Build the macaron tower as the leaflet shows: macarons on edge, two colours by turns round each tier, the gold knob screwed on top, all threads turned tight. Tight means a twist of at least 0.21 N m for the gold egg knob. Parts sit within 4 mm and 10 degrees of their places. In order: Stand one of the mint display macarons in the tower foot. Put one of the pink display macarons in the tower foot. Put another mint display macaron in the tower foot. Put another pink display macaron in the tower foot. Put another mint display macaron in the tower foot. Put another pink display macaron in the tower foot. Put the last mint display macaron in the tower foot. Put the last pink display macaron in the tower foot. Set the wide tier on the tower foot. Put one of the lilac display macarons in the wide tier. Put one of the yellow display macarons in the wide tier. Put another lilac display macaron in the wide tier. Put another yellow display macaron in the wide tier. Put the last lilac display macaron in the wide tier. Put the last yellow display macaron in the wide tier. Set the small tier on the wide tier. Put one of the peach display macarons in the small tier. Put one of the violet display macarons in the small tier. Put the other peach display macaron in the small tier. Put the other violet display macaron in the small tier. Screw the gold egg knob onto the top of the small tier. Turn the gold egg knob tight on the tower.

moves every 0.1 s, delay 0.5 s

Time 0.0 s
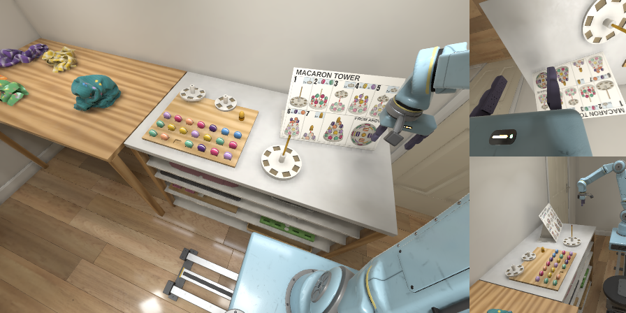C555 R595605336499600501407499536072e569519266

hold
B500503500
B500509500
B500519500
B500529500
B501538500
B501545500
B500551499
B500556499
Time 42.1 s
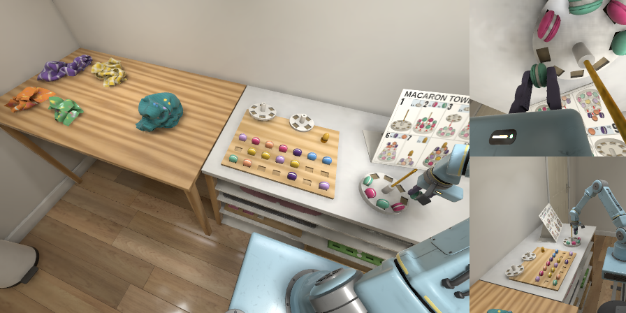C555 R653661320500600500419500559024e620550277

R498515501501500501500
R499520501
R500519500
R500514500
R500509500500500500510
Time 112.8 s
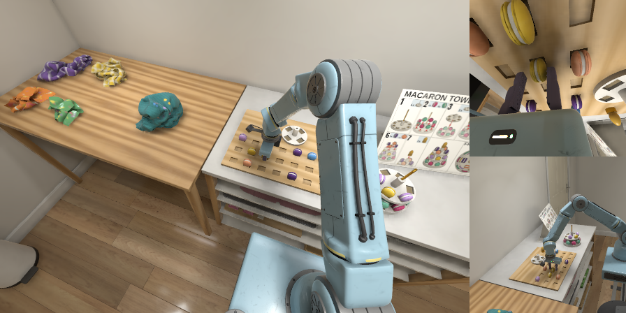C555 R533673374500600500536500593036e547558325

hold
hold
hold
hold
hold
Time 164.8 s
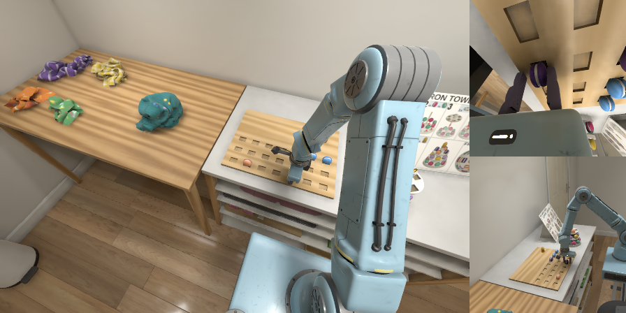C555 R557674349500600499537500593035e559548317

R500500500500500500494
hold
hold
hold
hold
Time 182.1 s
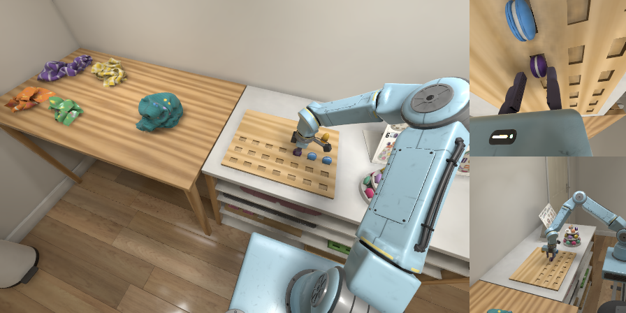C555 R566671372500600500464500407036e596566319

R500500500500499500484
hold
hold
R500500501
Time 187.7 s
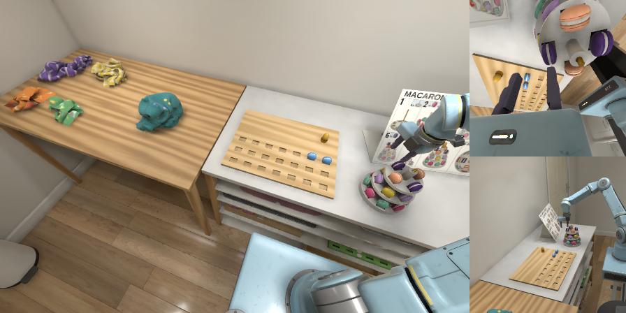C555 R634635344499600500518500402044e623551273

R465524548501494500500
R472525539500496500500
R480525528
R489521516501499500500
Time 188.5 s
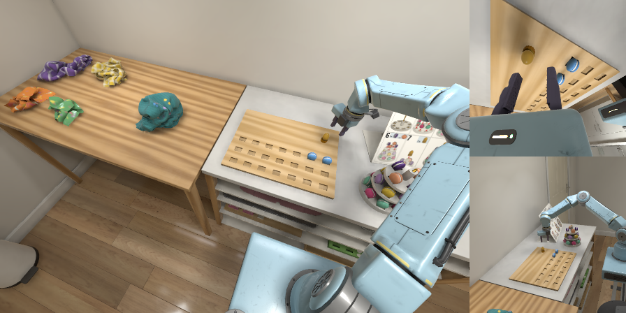C555 R605655385500600499533499406044e612573312

hold
hold
R499509501
R499520502
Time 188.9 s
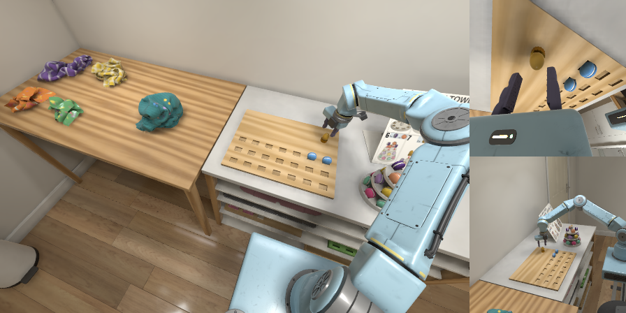C555 R603660388500600500534500406044e612576314

R499528503
R499530502
R499523502
R499515502
R499506501
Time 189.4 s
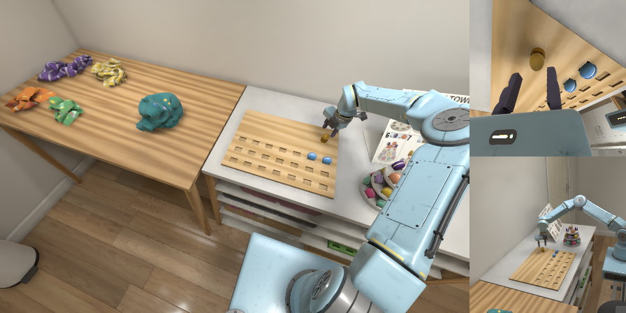C555 R603663388500600500534500406044e612579315

R500502501
hold
R500500500500500500460
R500500500500500500460
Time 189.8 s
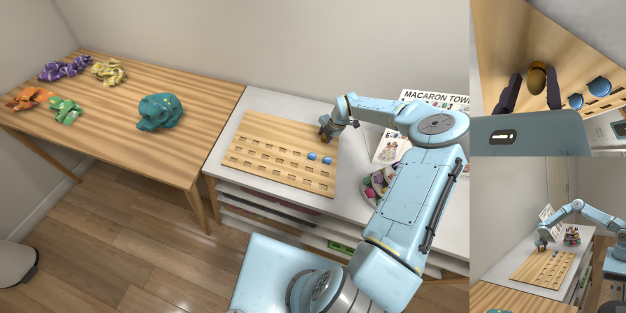C555 R603674389500600500534500406044e612585318

R500500500500500500460
R500500500500500500464
hold
hold
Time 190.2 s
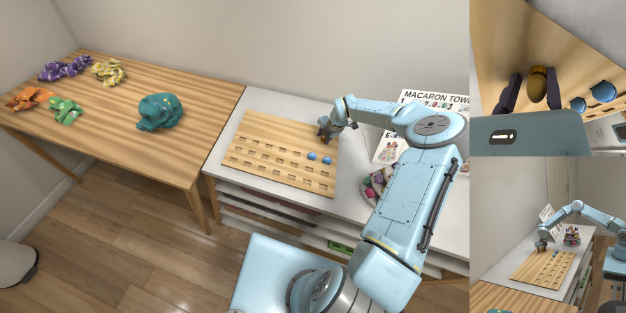C555 R603675390500600500534500406044e612585318

hold
hold
hold
hold
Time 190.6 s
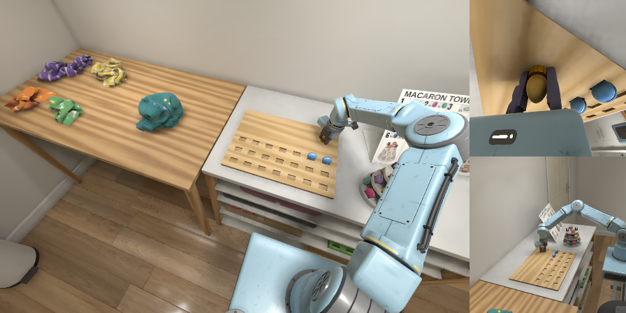C555 R603675390500600500534500406027e612585318

R500490500
R501480499500503500500
R504472493500515500500e502481490
R508470487500527500500e504476485
R510474485500534500500e503476484
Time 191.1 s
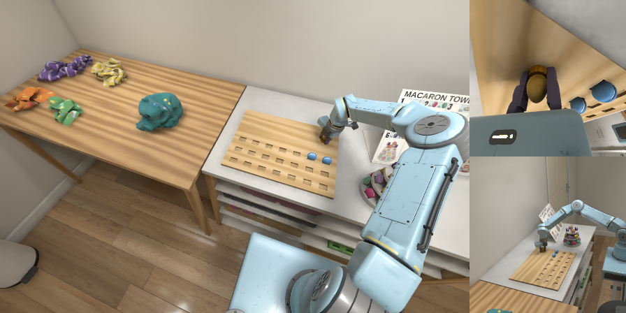C555 R603675389500600500534500406026e612585318

R509482485500537500500e502480487
R509488487500539500500e501483489
R508489488500539500500e499484490
R507490488500538500500e498486491
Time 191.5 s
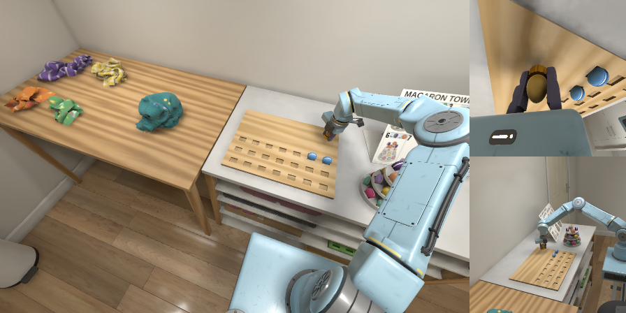C555 R604664387500600500512500401026e613577313

R507491488500538500500e498486491
R508491488500539500500e497486492
R507492489500539500500e496486492
R507492489500539500500e496487492
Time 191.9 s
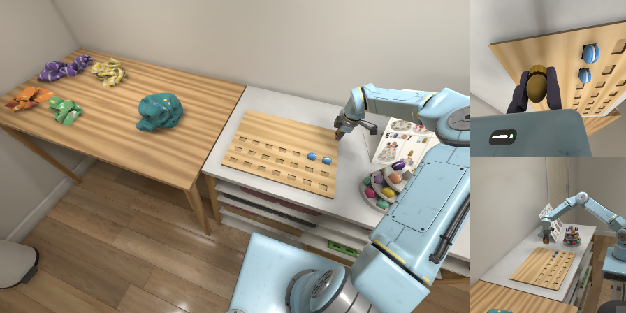C555 R608658381500600500456500410026e613569308

R508491488499539500500e495486492
R508491488499539500500e495486493
R507492488500538499500e494486493
R507492488500539499500
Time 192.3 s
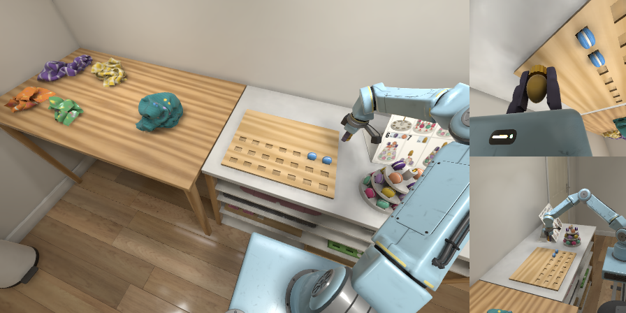C555 R611654376500600500414500450026e612563304

R507492488500539500500
R507492489500538500500
R508492489500538500500
R507492488500539500500
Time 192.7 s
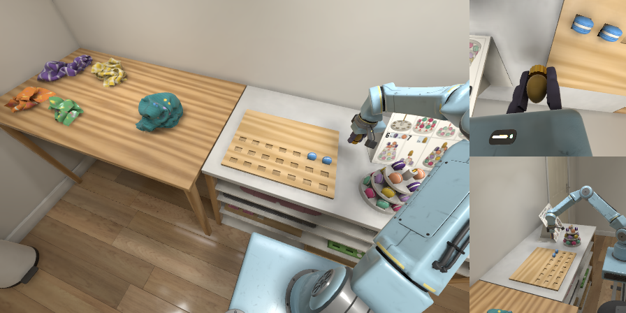C555 R614650370500600500400500507026e610557301

R507492488500539500500e493489493
R508491488500538500500e494490493
R508492488500539500500e492490494
R507492488500538500500e491490495
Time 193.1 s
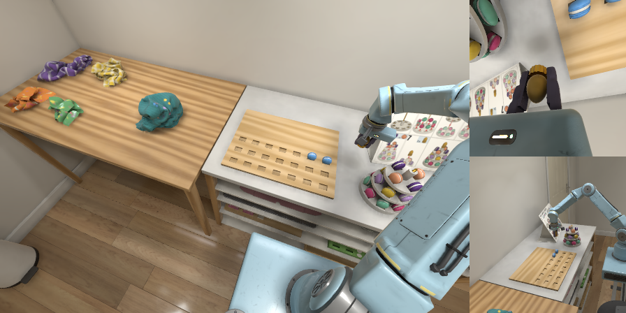C555 R618647365500600500421500561026e606551298

R508491488500539500500e491490495
R508492488500539500500e491491496
R507492489500538499500e490491496
R507492488500539499500
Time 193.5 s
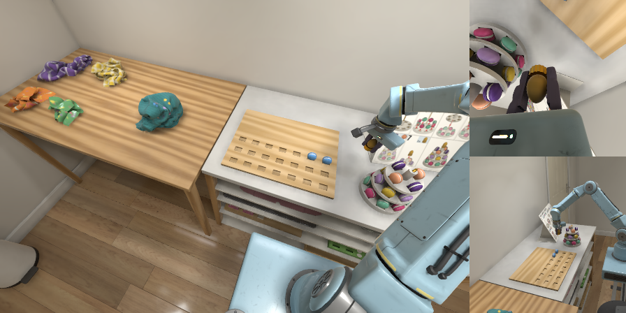C555 R621643360500600500469500595026e602546295

R507491488500538500500
R508492488500538500500
R508492488500538500500
R507492488500539500500
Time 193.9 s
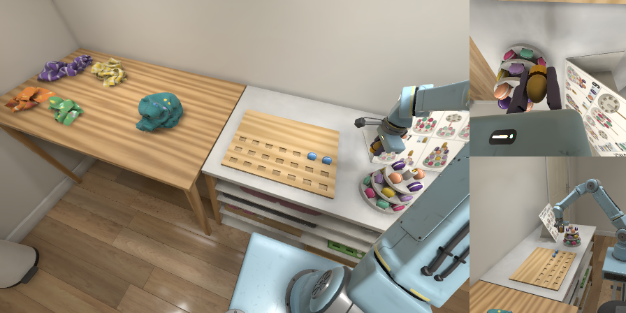C555 R624640355500600500528500596026e598542293

R507491488500539500500
R507492488500538500500e494494496
R508492488500538500500e494495496
R508492488500538500500e492495497
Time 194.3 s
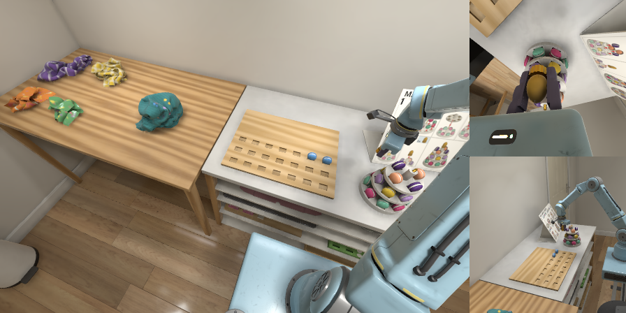C555 R627636350500600500576500565026e594538292

R507492489500538499500e492495498
R508492488500539499500
R508492488500539500500
R508491487500538500500
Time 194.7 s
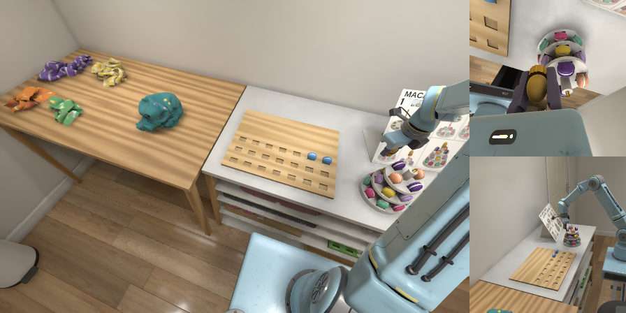C555 R630633344500600500599500511026e590536291

R509491486500538499500
R510490482500538499500e488496501
R512489479500536500500e485498505
R514491477500527500500e487500506
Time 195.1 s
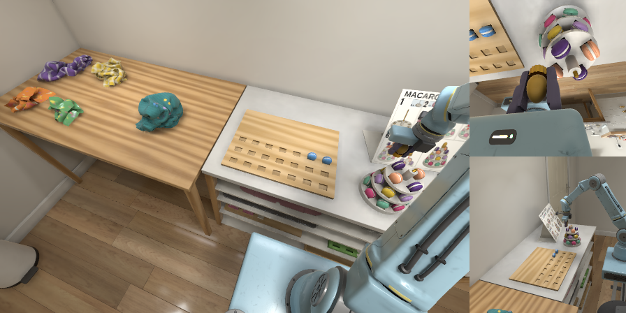C555 R634629339500600500589500454026e586534290

R515496477500518499500e492501506
R510503484500510499500e497503507
R503509493e500504508
Re500504506
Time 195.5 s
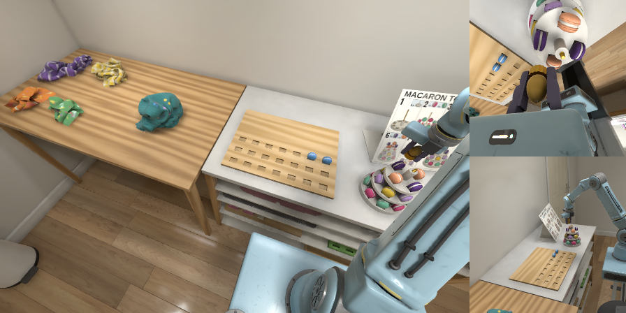C555 R638625331500600500550500413026e581532291

R501502500
hold
R500500500
hold
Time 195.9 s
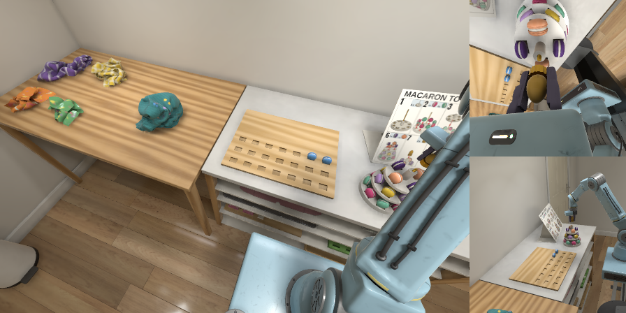C555 R642626325500600500533500406026e579533293

hold
hold
R500504502
R499509503
R499512502e500507511
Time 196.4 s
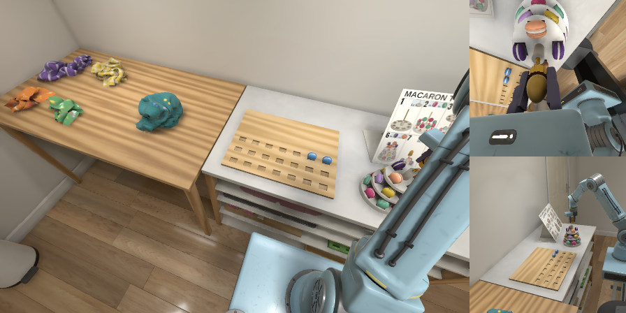C555 R642626325500600500534500406026e579534294

R500512501e499508513
R500511501e499507511
R500508500e499505508
R500506499e499505507
R500505500e499504506
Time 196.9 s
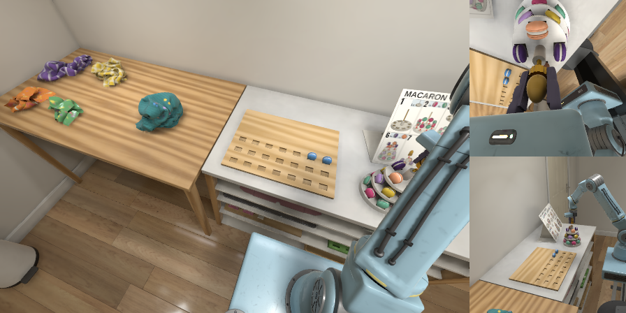C555 R642630325500600500534500406026e579535297

R500503500
hold
hold
R500501500499500500511
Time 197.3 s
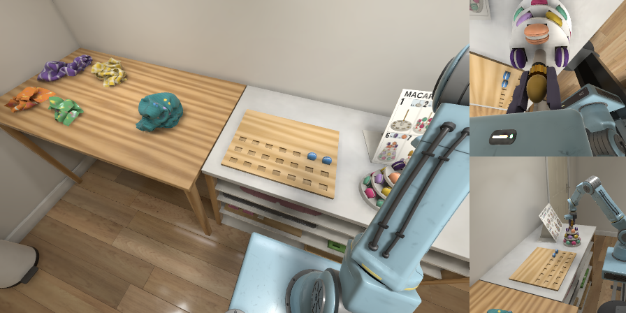C555 R642634326500600500534500406026e579538301

hold
hold
hold
R501500500500496500500
R503500498500487500500
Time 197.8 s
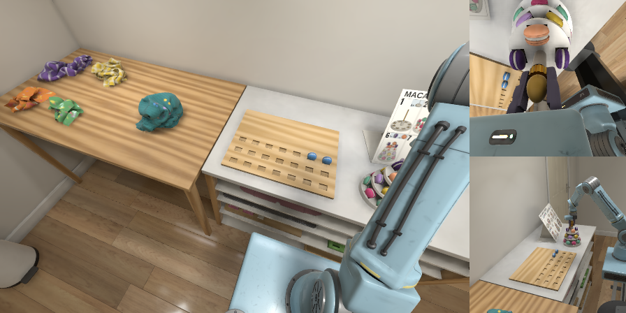C555 R642635326500600500534500406026e579538301

R505500499500475501500
R506500501500463501500
R506500505500453501500
R505500507500446501500
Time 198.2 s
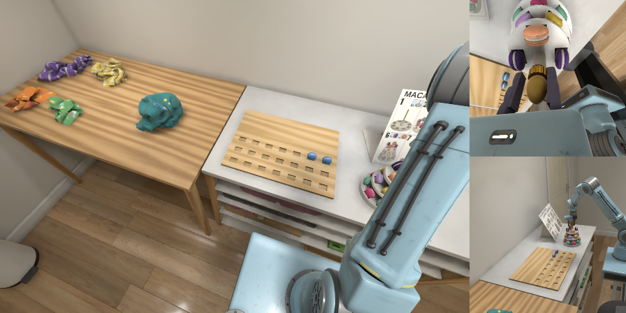C555 R642635326500600499535499406038e579539301

R504500508500443500500
R502501509500443500500
R500500510500443501500
R498500509500443501500
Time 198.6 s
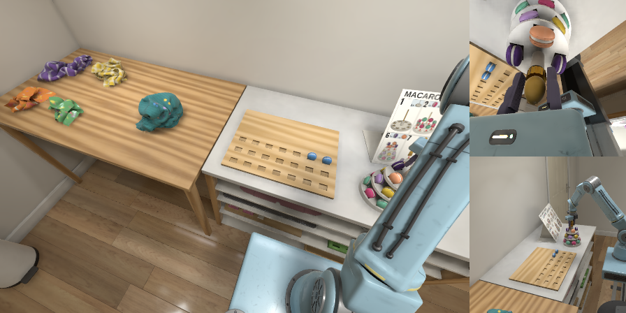C555 R644635326500600500572500430038e584538297

R496501508500443501500
R494501508500442501500e512499488
R493500507500442500500e511499487
R492500504500444500500e509498488
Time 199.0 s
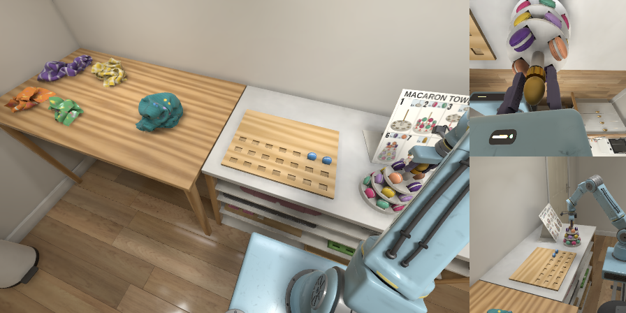C555 R646635329500600500600500509038e590537293

R490500502499444501500
R490500500499442501500
R491500498500443500500
R492500497500443500500
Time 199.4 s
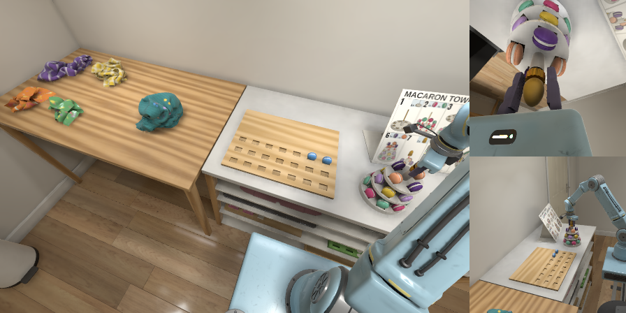C555 R644635333500600500557500582038e595537287

R492501495500442501500
R493501493500443501500
R495500492500443500500
R497500491500442500500e512500482
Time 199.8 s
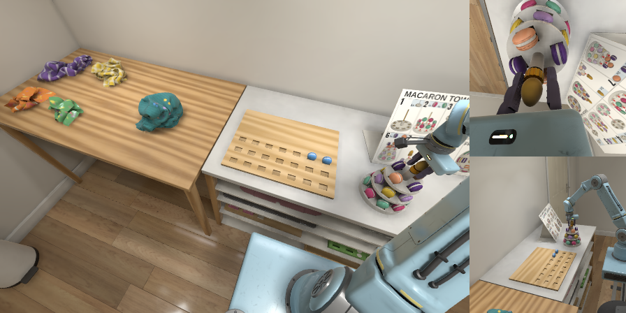C555 R640635333500600500475500597038e598535282

R500500491500443501500
R502501490500445501500
R502501492500445500500
R504500493500445500500
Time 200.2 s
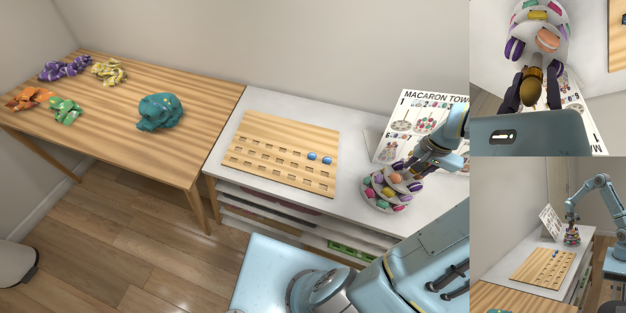C555 R637635331500600500410500543038e601535276

R506500494500446501500
R508500495500447501500
R508501497500449500500
R507501499500452500500e516510488
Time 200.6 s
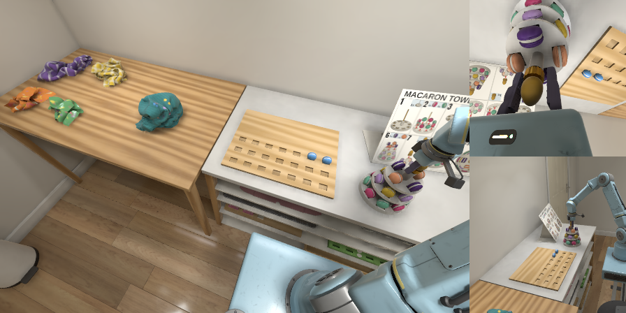C555 R637635327500600500408500460038e607535269

R507500500500457500500
R506500501500467500500
R503500501500477500500
R501500501500488501500
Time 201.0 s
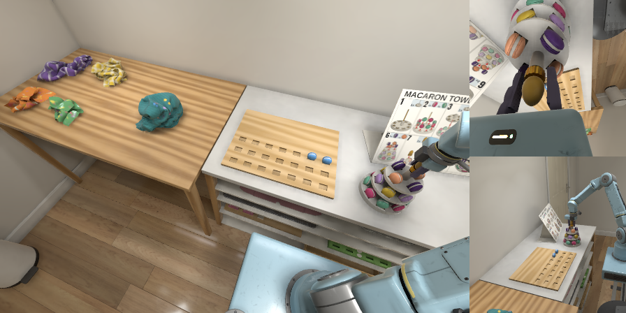C555 R640635324500600500467500406038e613538263

hold
R500501500500500500500
hold
R500500500
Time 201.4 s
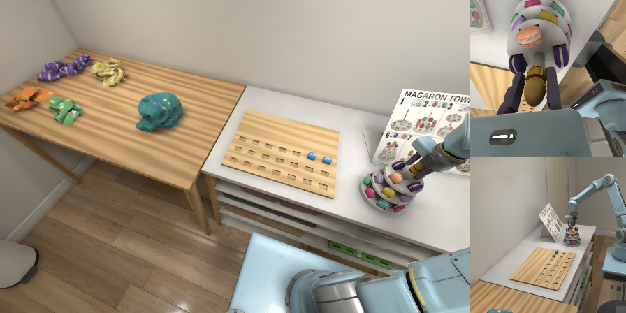C555 R642635325500600500524500403038e618541260

hold
hold
R501499501
R502498501500500500462
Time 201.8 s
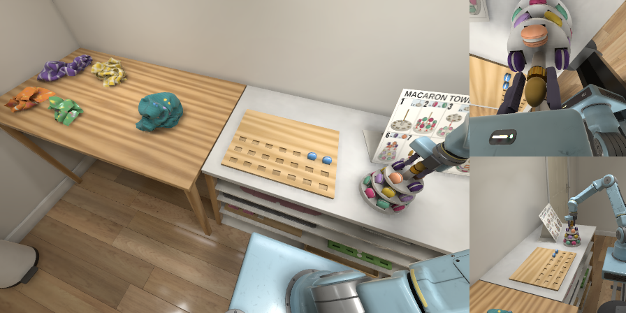C555 R642635325500600500531500405038e618541259

R501499501
hold
hold
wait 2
R500500500500502500500
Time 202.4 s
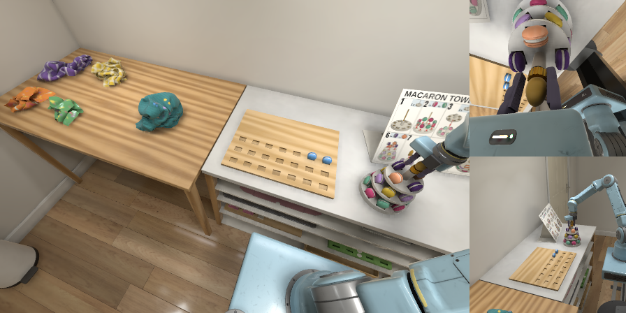C555 R643635325500600500530500405031e618541259

R499500499500509500500
R498501499500518500500
R496501499500531500500
R495501499500543500500
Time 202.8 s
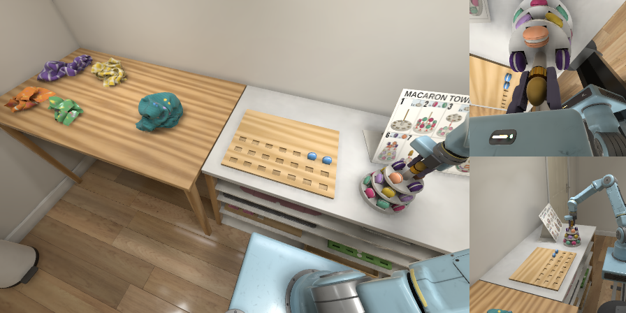C555 R643635325500600500530500405026e618541260

R494501500500549500500
R494502501500552500500
R495502503499552500500e489494512
R495502504499553500500e489495513
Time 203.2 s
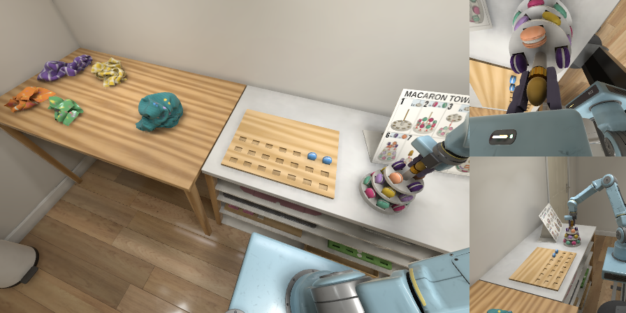C555 R642635325500600500511500401026e616540261

R497502505500554499500e488496514
R498502505499554499500
R499502506499555500500
R500501506500556500500
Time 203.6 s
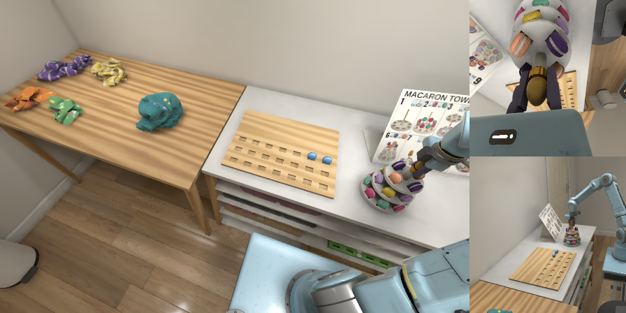C555 R640635326500600500440500420026e610537266

R502501506500555499500
R503501506500556499500
R505501505500556499500
R506501504500556499500
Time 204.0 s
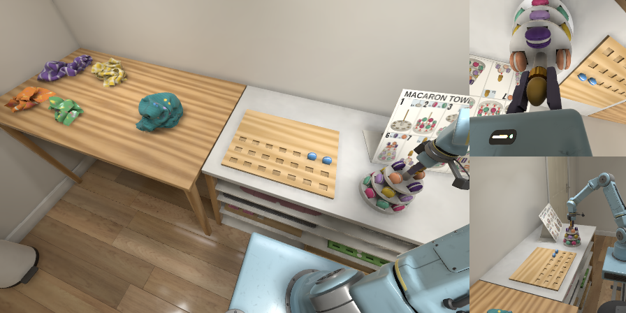C555 R638635328500600500401500489026e605535272

R507501503500555499500
R508501502500556499500e494503512
R509501500500555499500
R509501498500555499500
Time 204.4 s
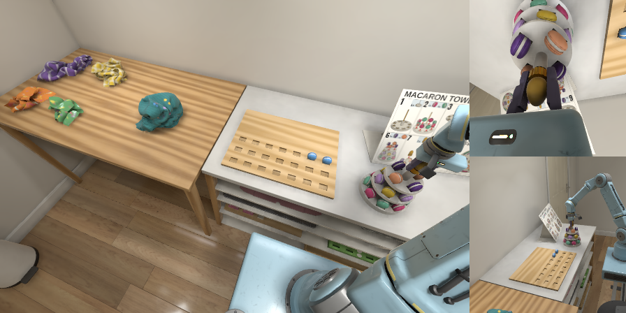C555 R639635331500600500425500567026e600535279

R508501497499555499500
R508501496499555499500
R507501494500555499500
R506501493500555499500
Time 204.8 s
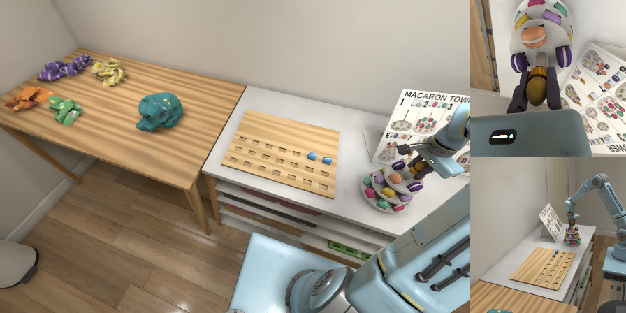C555 R641635332500600500500500600026e597536284

R505501492500556499500
R504501491500555499500e490501509
R502501491499555499500e490501509
R501501491499555499500
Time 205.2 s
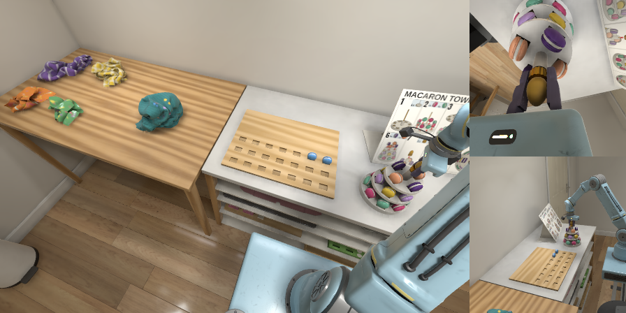C555 R644635331500600500574500567026e593536290

R499501491499556499500
R498501492499555499500
R497500493499551499500
R497501494499547499500e480508519
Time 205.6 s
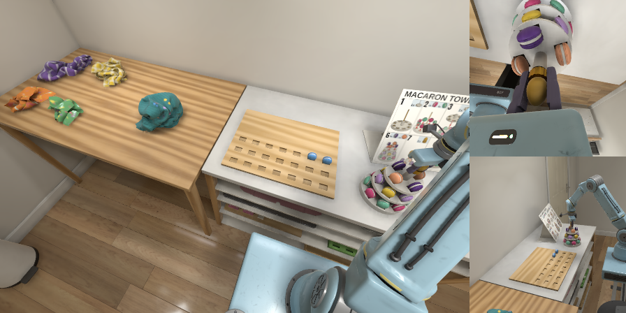C555 R645635328499600500599501489026e588537294

R497500495499538499500e478512524
R498500496499527499511e480514524
R499500497498515499500e487510517
hold
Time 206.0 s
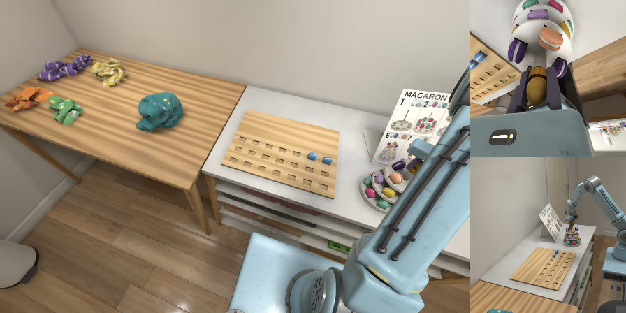C555 R643636326499600501559501419026e581538300

hold
hold
R502500498500493500500e499502502
R504499496500483500500e501501501
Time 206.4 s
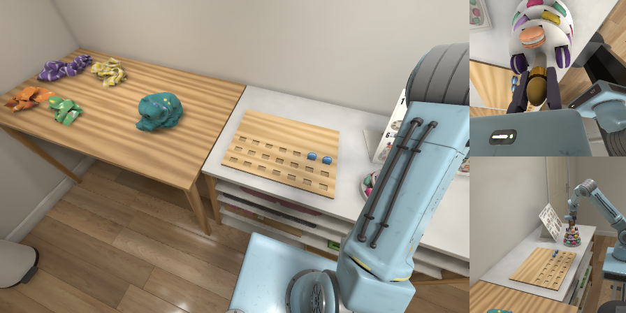C555 R642635325499600501512501401030e574543309

R505499498500470500500e507497494
R506500501500459501500
R507500504500451501500
R506500506500447501500
